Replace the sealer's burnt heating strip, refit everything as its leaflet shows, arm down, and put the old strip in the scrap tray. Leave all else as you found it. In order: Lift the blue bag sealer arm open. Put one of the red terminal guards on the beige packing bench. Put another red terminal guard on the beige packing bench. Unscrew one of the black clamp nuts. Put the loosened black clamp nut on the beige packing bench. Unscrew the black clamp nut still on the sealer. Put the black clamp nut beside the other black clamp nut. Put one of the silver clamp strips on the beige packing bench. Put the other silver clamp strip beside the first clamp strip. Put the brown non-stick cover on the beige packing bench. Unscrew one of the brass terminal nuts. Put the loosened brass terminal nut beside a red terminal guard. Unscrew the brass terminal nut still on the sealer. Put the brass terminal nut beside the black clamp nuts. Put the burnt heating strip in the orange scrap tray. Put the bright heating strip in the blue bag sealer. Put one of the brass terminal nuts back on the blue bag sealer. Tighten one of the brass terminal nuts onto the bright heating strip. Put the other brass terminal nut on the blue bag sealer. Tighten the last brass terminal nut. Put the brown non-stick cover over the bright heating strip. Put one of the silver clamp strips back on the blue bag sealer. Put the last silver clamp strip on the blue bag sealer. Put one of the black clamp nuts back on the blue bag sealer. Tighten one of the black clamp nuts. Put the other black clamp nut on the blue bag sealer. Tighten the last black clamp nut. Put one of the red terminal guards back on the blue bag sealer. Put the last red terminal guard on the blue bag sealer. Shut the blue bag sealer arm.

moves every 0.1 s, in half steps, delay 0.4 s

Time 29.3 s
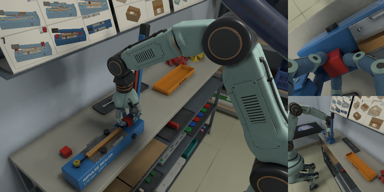C535 R486641413503600506401502510029t500477647i517510645m479513647e549542366

R500496500t500517493i485492492m519485489
R500496500
R500496500
R500494500
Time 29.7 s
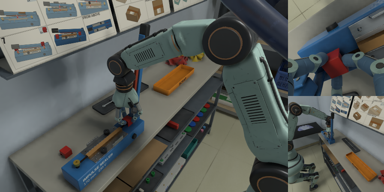C535 R486641413503600506401502510027t500478646i516509645m480513646e549542366

hold
R500496500
R500490500
R500482500
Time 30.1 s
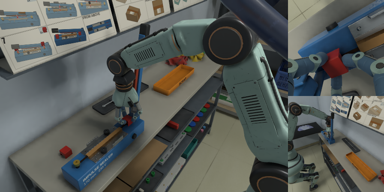C535 R486640413503600506401502510027t500477647i516509645m480513647e550541366

R500476500
R500476500
R500484500i486492492m519484489
hold
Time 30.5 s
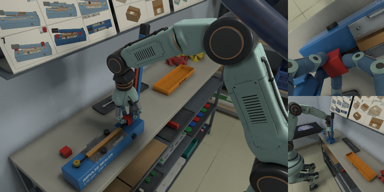C535 R486638413503600506401503510027t500477647i516509645m480513647e550541366

hold
hold
R489486509
R476472520
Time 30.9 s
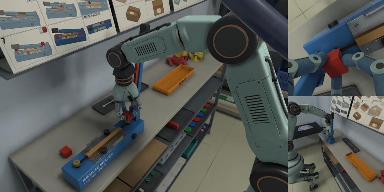C535 R486634413503600506401502510027t500477647i516509645m480513647e551540365

R456476538
R438488552502500498500
R429504559t500519491i485492492m520483487
R432520557502498498500t500521490i482490490m522481485
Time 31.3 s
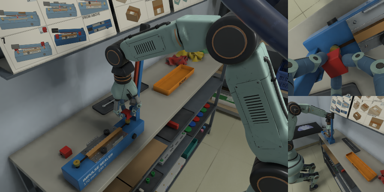C535 R484632414503600506401502510028t500477647i516509645m479512647e551541365

R443546548t500523488i480489488m525480483
R458570536502500500500t500524488i479488487m526480482
R476584522
R491584509
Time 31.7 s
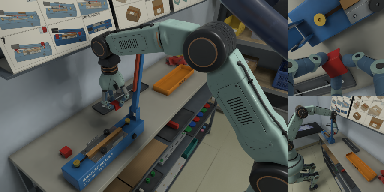C535 R471630425504600506401504510027t500477647i516509645m479512647e541549372

R498570502
R500552500
R502538498t500522489i483489490m524481484
R500528498t500518492i488492493m519483488
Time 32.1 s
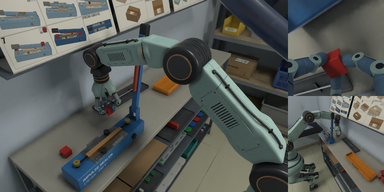C535 R463645432505600507401505509027t500477647i515509645m479512646e530563380

R500514500
R500504500
Rt500520491i485491492m521482486
Rt500519491i486491493m520482487
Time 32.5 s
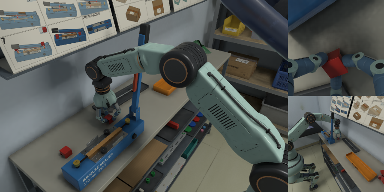C535 R463656432505600507401504509027t500477647i515509645m479512646e528566381

Rt500515493i488493494m517487490
Rt500505498i496498498m506495497
Rt500499500i501501500m499500500
Rt500497500i503502500m497501500
Rt500495500i504502500m496502500
Rt500486500i515508501m488507500
hold
Rt500492500i511506501m493504500
Rm499501500
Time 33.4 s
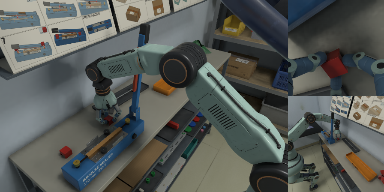C535 R463657432504600507401504509031t500475647i517510645m477513647e528566381

Rt500501500
R500498500
R500490500
R500480500
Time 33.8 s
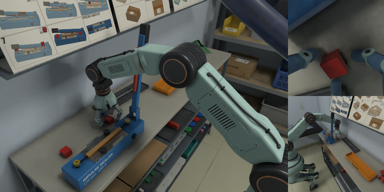C535 R463657432505600507401504509058t500462647i530517646m467519647e528566381

R500476500
R500480500
R500488500
hold
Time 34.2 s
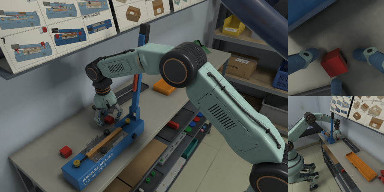C535 R463655432505600507401504509058t500463647i531518646m468519647e528566381

hold
hold
R500476496500512500500t500513500i491494501m511494500
R501450490502530502500
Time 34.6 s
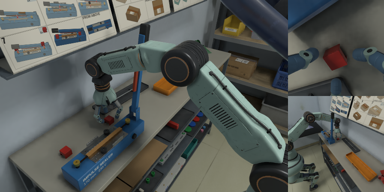C535 R463652432505600507401504509058t500463647i531518646m468519647e529565381

R502444478502562504500t500513499i490494500m511493499
R504454466501592506500t500505498i494497498m506496498
R504468462501606506500t500515494i482490492m518489492
R504478460501610506500t500505499i493496498m506497498
R504484460503610506500t500513495i484491492m515491492
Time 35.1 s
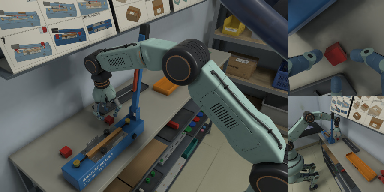C535 R463647431505600507402503520043t500472647i526515647m474515647e530563380

R504486460503610506500t500493503i507504504m493504504
R504486460501610506500t500493503
R506488462499610506500
R504488462500610504500
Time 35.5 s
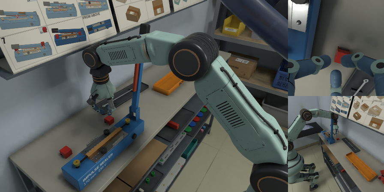C535 R464639423504600505442498581013t500485643i512507643m488507642e533557375

R504486460502610504500
R504486460502610504500
R504488460500610504500
R504492460498610504500
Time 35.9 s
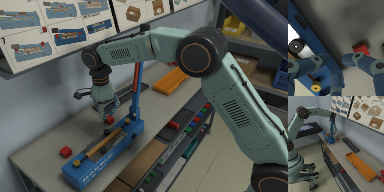C535 R465636414502600503521496598025t500479646i517510646m483510646e537552371

R506496462498606502500
R505508468500592502500
R503520476500568502500
R501516486500538502500
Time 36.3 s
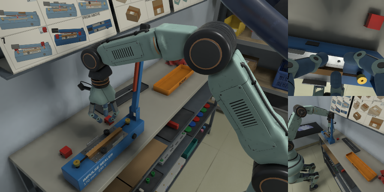C535 R466633406501600502586498550027t500478647i519511646m481511646e540548367

R500506496500512500500
R500500500
hold
R500502500
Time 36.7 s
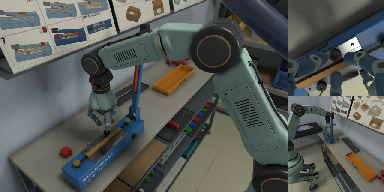C535 R467635399499600501599501485027t500478647i519511646m481511646e542545364

R502510502
R502520502
R500522502
R500516500
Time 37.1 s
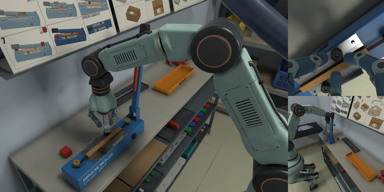C535 R467636398499600501598501480027t500478647i519511646m481511646e542545364

R500508500
R500504500
hold
hold
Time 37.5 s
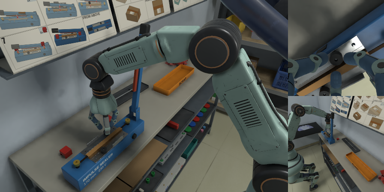C535 R467639398500600501598501480027t500478647i519511646m481511646e541546364

R500504500t500505500i496498500m504498500
R500510500
Rt500505500i496498500
Rt500501500i499499500m501500500
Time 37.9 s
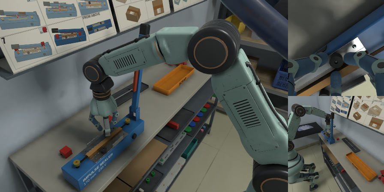C535 R467640398500600501598501480027t500478647i519511646m481511646e541546365

Rt500506497i492495496m508496496
R500500500500492500500t500514493i482490490m517490490
R500500500500454500500t500521488i474485482m525485482
R500500500500412500500t500516491i480488486m520488487
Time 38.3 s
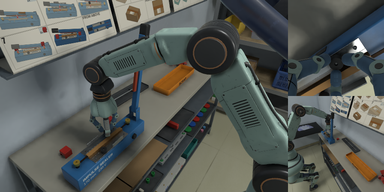C535 R467642398499600501598501480020t500483647i516509647m484509646e540547365

R498504500498392500500t500510494i484490489m517491489
R498504500498386500500t500511494m517490489
R500504500500386500500i482489488m518490488
R500504500500386500500t500512493i482488487m519489487
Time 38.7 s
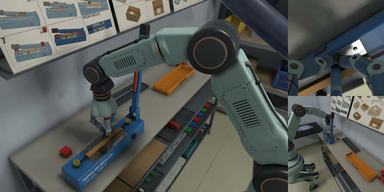C535 R467641398499600501600501494009t500489644i511507644m488506644e541546365

R500504500500388500500t500513492i481488486m520489486
R500504500500388500500t500514492i480487485m521488485
R500504500500386498500
R500504500498386498500
